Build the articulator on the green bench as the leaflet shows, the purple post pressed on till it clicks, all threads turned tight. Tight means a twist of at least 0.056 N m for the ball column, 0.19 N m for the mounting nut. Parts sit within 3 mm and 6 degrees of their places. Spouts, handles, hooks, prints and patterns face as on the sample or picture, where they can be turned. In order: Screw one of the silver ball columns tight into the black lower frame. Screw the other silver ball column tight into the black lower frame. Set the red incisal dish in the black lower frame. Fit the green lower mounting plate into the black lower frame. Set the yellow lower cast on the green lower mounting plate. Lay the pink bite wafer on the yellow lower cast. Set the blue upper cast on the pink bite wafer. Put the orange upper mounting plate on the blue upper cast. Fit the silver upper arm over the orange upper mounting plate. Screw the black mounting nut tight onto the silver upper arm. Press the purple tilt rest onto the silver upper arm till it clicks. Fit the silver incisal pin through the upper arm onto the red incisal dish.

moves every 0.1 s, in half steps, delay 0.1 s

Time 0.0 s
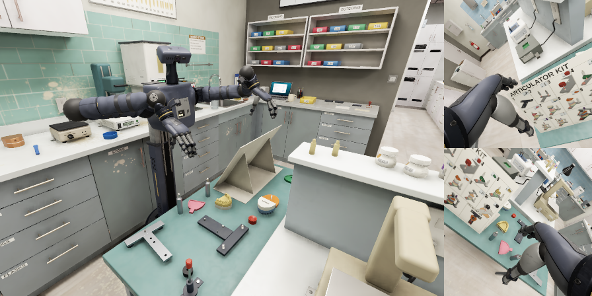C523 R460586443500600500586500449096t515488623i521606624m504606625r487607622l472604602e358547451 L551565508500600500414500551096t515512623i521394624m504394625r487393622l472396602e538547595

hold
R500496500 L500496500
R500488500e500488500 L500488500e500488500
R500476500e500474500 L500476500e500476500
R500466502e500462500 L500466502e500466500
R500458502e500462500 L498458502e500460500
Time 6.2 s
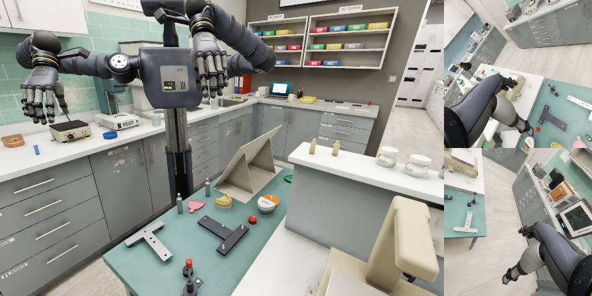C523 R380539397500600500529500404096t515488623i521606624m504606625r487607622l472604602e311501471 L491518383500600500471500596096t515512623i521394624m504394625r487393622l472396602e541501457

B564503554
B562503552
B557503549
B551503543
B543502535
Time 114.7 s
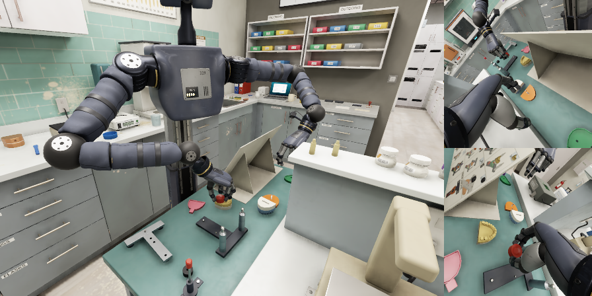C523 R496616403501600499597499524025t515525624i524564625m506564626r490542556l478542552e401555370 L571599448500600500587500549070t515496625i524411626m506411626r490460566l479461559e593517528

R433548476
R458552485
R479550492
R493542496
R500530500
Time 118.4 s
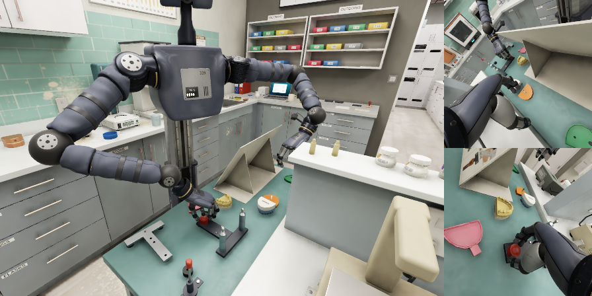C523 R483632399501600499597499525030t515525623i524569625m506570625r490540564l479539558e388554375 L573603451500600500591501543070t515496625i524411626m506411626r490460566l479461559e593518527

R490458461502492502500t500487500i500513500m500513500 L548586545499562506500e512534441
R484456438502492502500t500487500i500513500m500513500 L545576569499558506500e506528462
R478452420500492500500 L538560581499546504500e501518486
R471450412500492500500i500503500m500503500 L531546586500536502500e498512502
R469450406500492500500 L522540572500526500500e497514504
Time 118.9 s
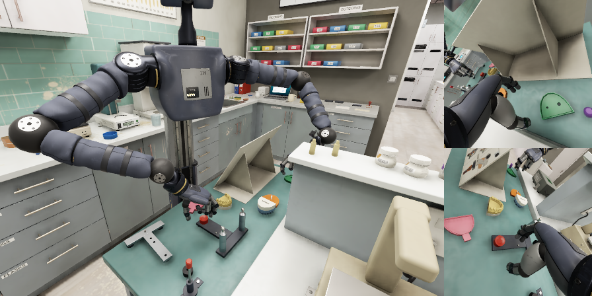C523 R480621386501600499595500531061t515509624i524585625m507585625r490540566l479539559e384541370 L585624465493600500600506494071t515496625i524411626m506411626r490460566l479461559e595525515

R471452404502492500500 L516538550500518500500
R472456400502490502500 L509536524502512500500
R472456400502488502500 L505530507
R472460400502486500500 L502516500
R471464402502484500500 L500506500
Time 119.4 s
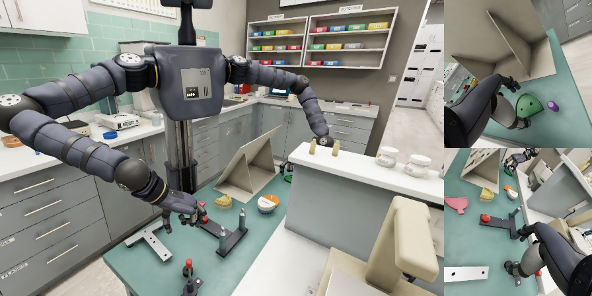C523 R471608360500600499592500539063t515508624i524586625m507586625r490540566l479539559e380531369 L589634477493600502597507478071t515496625i524411626m506411626r490460566l479461559e595529514

R475470415500486500500
R480476428500490500500e519490488
R486482448
R490488467500498502500 L500500500
R495496487
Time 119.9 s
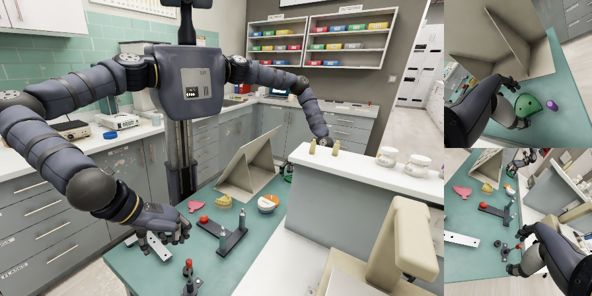C523 R465600339501600501588499548063t515508624i524586625m507586625r490540566l479539559e383529366 L589634477493600502597507478071t515496625i524411626m506411626r490460566l479461559e595530513

R497500495
hold
hold
hold
L500510500
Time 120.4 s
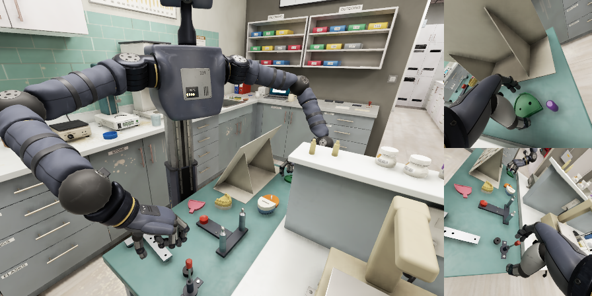C523 R464599337500600500587500549063t515508624i524586625m507586625r490540566l479539559e384529366 L588634477493600502597507478071t515496625i524411626m506411626r490460566l479461559e595530514

L500520500
L500522500498502500500
L500518500
L500510500500500500500
Lt500496500i500504500m500504500
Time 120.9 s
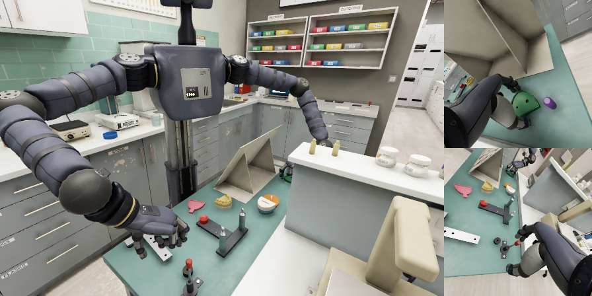C523 R464600337500600500587500549063t515508624i524586625m507586625r490540566l479539559e384529366 L589638477494600501597506478071t515496624i524411626m506411626r490460566l479461559e595532512

L500506502t500495500m500505500
Li500504500m500505500
Lt500494500i500504500m500505500
Li500505500m500505500
Lt500494500i500505500m500505500
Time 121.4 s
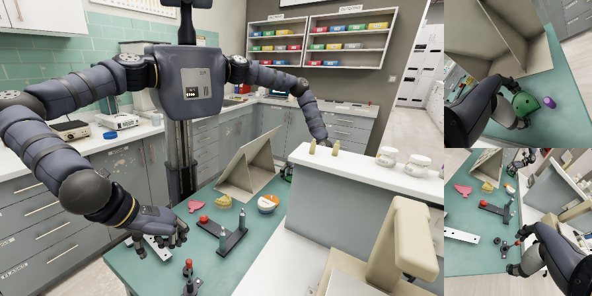C523 R464600337500600500587500549063t515508624i524586625m507586625r490540566l479539559e384529366 L589638477494600501597506478063t515495624i524417626m506418626r490460566l479461559e595532512

Lt500499500i500505500m500505500
Li500505500m500506500
Li500505500m500501500
Lt500497501i500501500m500501500
Lt500490501i500502500m500503499r500500499
Lt500485500i499504499m500506498r500500497l500500498
Lt501481499i499507499m500508498
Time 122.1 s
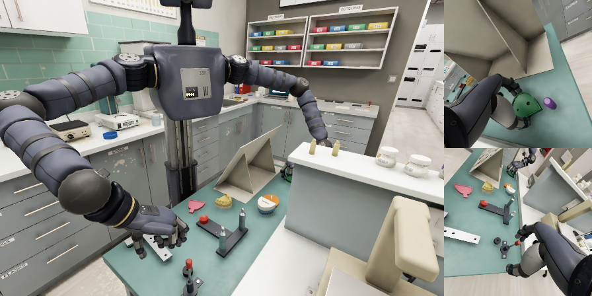C523 R464600337500600500587500549063t515508624i524586625m507586625r490540566l479539559e384529366 L589638477494600501597506478057t515495624i524423626m506423626r490460566l479461559e595532512

Lr500500497l501500497
Lr500500497
Lr500500497l501499497
Lr500500497
L498502502
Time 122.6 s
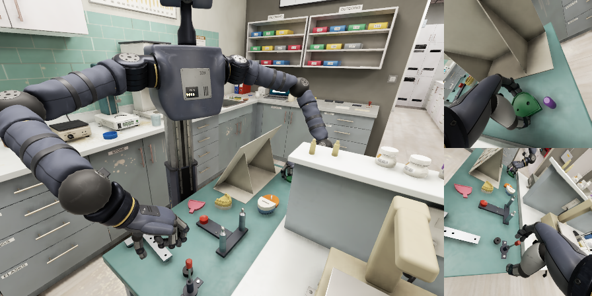C523 R464600337500600500587500549063t515508624i524586625m507586625r490540566l479539559e384529366 L589638477495600501597506478056t515494624i524423625m506424625r490460561l479460555e595532512

L498488502r500499497l500500498
L498470502
L496444499500502502500
L493424494500506500500t500483499i499507499r499499499l500499499
L486410487500508500500
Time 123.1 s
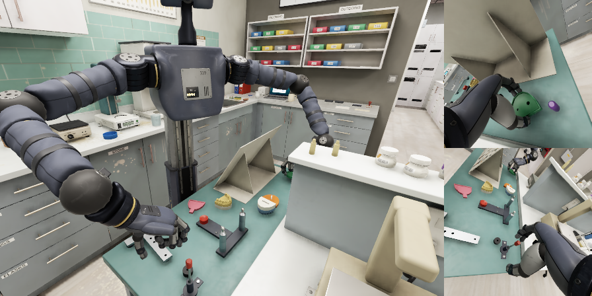C523 R465600337500600500587500549063t515508624i524586625m507586625r490540566l479539559e384529366 L588630476493600501597507477055t515494624i524423625m506423625r491459558l479460552e595528515

L480402479500508500500
L472404470502508502500r500499499l500499499
L465410462502510502500e501474506
L457416452500512500500e506476489
L450422447500512500500e508482479
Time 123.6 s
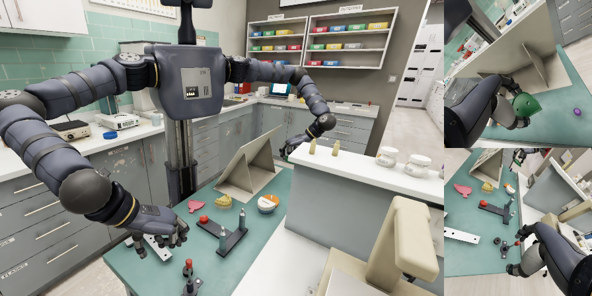C523 R464599337500600500587500549063t515508624i524586625m507586625r490540566l479539559e384529366 L581604469493600502595507468055t515494624i524423625m506423625r490458556l478458551e594519522

L443430441502512500500
L439438438502512502500
L436446436500512502500
L434452433500510500500
L433460431500510500500
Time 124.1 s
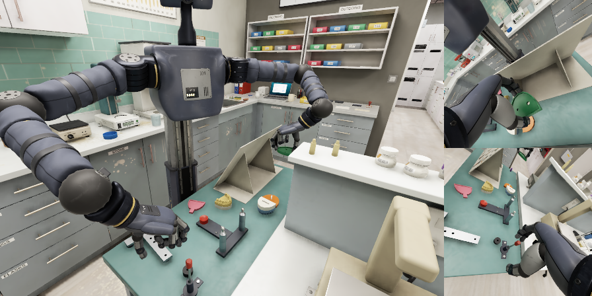C523 R464599337500600500587500549063t515508624i524586625m507586625r490540566l479539559e384529366 L565587453494600503590507458055t515494624i524423625m506423625r490458556l478458551e597517512

R500500500 L429464428500508502500
L427468428500508502500e501492408
L427472428500508500500
L427476428500508500500
L425480427498506502500
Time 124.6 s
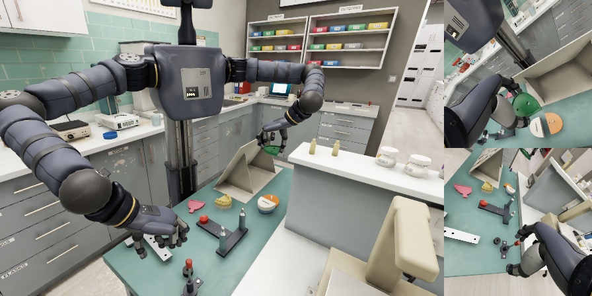C523 R464600337500600500587500549063t515508624i524586625m507586625r490540566l479539559e384529366 L545578433494600504586507450055t515494624i524423625m506423625r490458556l478458551e598515489

L423484427498506502500e474496401
L423486427500506500500
L423490427500506500500
L423498429500506500500
L425510429498506500500e447506411
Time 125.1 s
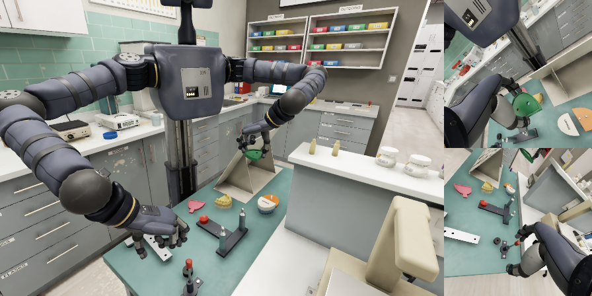C523 R464600337500600500587500549063t515508624i524586625m507586625r490540566l479539559e384529366 L524574414494600504583507445055t515494624i524423625m506423625r490458556l478458551e589516462

L427522430498506502500e440514416
L432540433498504502500e436524423
L439556440498504500500
L447572450498504500500
L456584458
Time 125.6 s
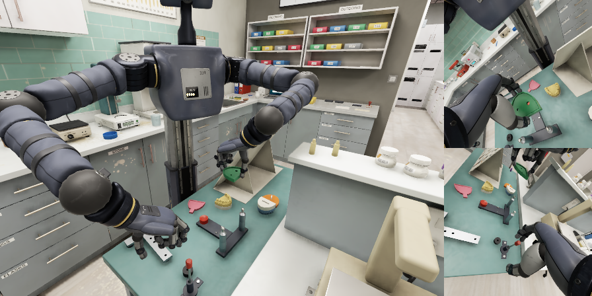C523 R464600337500600500587500549063t515508624i524586625m507586625r490540566l479539559e384529366 L506585396494600504581507441055t515494624i524423625m506423625r490458556l478458551e573521439

L468594467498502500500e443552468
L474600476e446548475
L481602482498502500500
L486602487
L493592493
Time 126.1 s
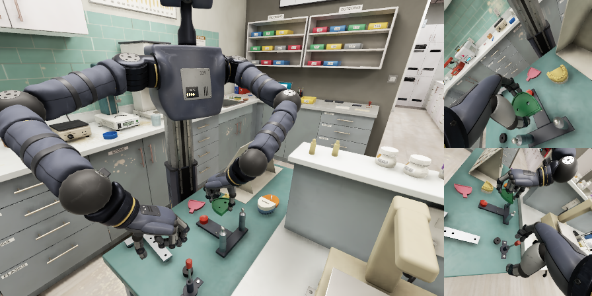C523 R464600337500600500587500549063t515508624i524586625m507586625r490540566l479539559e384529366 L498611388494600504579507440055t515494624i524423625m506423625r490458556l478458551e556536431

L496578497e460556504
L498560500e467552510
L500546502500502500500e470542508
L500534500e476528505
L500526500e483520505
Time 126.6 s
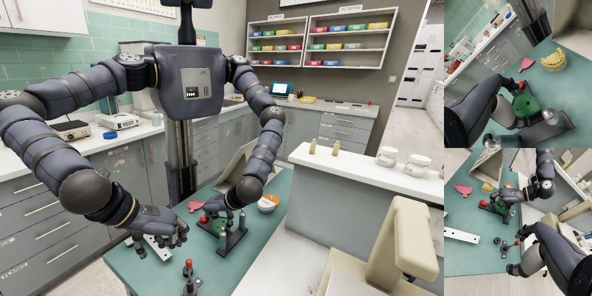C523 R464600337500600500587500549063t515508624i524586625m507586625r490540566l479539559e384529366 L497629388494600505579507439055t515494624i524423625m506423625r490458556l478458551e546550432

L500516500e491514506
L500506500e495510505
Lt502483499r500499499
hold
hold
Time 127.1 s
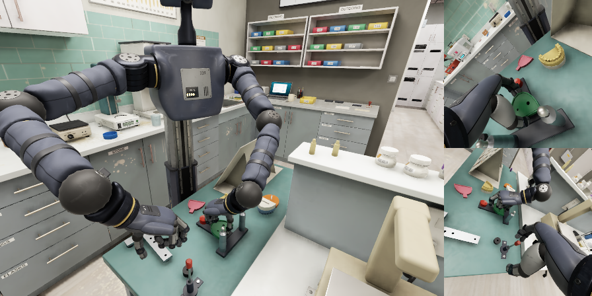C523 R464600337500600500587500549063t515508624i524586625m507586625r490540566l479539559e384529366 L497632387494600504579507439055t515494624i524423625m506423625r490458556l478458551e543554433

hold
hold
L497502505496502499500
L492502511494504499500
L492502509
L497500505
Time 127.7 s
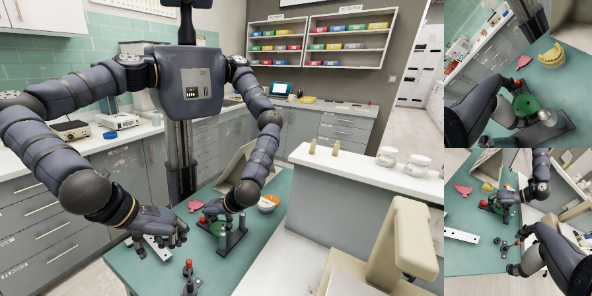C523 R464600337500600500587500549063t515508624i524586625m507586625r490540566l479539559e384529366 L496632388495600502578505437055t516494624i524423625m506423625r490457556l478458551e544554434

hold
hold
Lt500484499m500507499
L500500500
hold
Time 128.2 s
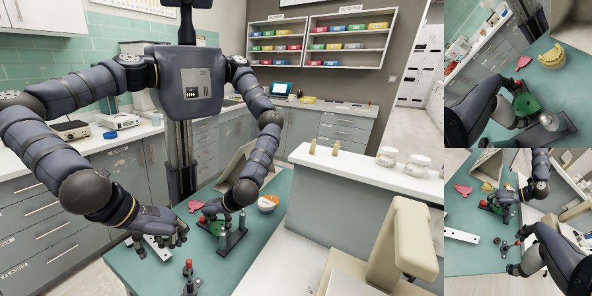C523 R464600337500600500587500549063t515508624i524586625m507586625r490540566l479539559e384529366 L496632389495600502578505437055t516494624i524423625m506423626r490457556l478458551e545554434

hold
L500504500500502498500
L500510500
L500514502500502498500e485512503
L500512502t500488500i500505500m500505499e487514505
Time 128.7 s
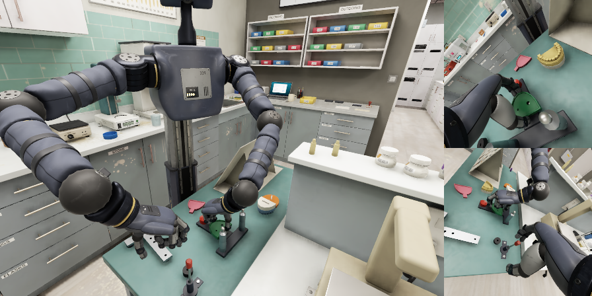C523 R464600337500600500587500549063t515508624i524586625m507586625r490540566l479539559e384529366 L496633389496600502577504437055t515494624i524423625m506423626r490457556l478458551e543555434

L500508500t500496500i500502500m500502500e491510502
Lt500501500i500499500m500499500
Lt500502500i500498500m500498500
Lt500503500i500497500m500497500
Lt500504500i500496500m500496500
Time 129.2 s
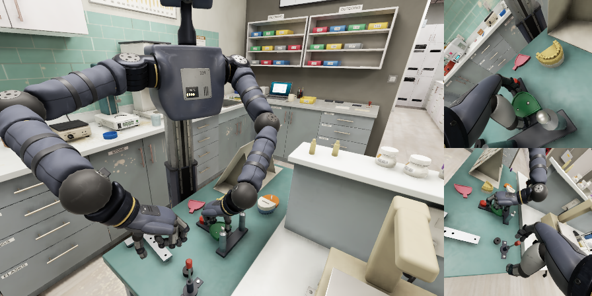C523 R464600337500600500587500549063t515508624i524586625m507586625r490540566l479539559e384529366 L496635389496600502577504436060t515496624i524421626m506421626r490457556l478458551e541557435

Lt500505500i500491500m500490500r500500503l500502504
Lt500505500m500490499r500501503l500501503
Lm500491499r500502507l501502506
Lt499500500m500494499r500501503l501501504
Lt500498500m500495500r500500502l500500503
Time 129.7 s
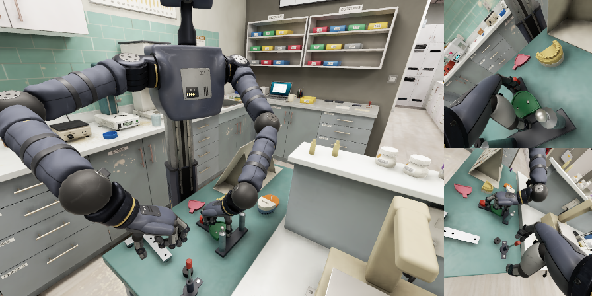C523 R464600337500600500587500549063t515508624i524586625m507586625r490540566l479539559e384529366 L496635389496600502577504436075t515502624i524412626m506412625r490459561l479461556e541557435

Lr500500502l500500502
Lt500498500m500498500
Lr500500502
Lt499498500m501500500r500500502l501500501
Lm501501500
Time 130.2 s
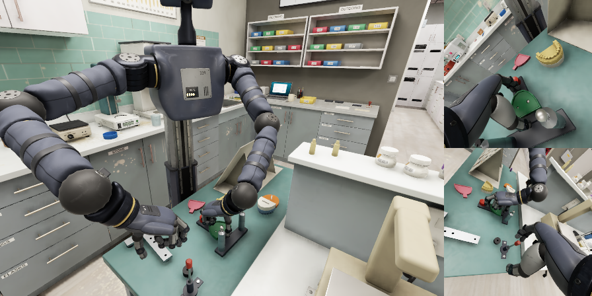C523 R464600337500600500587500549063t515508624i524586625m507586625r490540566l479539559e384529366 L496635389496600502577504436075t515500624i524412626m506409625r490459564l478461559e541557435

Lm500502500
Lm500502500r500501501
Lm500502500
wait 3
Lt500499501
hold
hold
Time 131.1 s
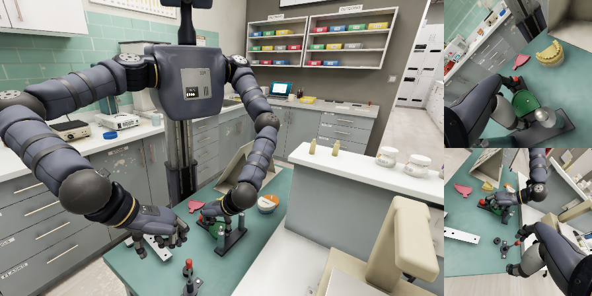C523 R464600337500600500587500549063t515508624i524586625m507586625r490540566l479539559e384529366 L496635389497600502577504436072t515499624i524412626m507411625r490460566l479461560e542557435

hold
hold
Lt501500499
Lt501501499
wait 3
Lt500501500
hold
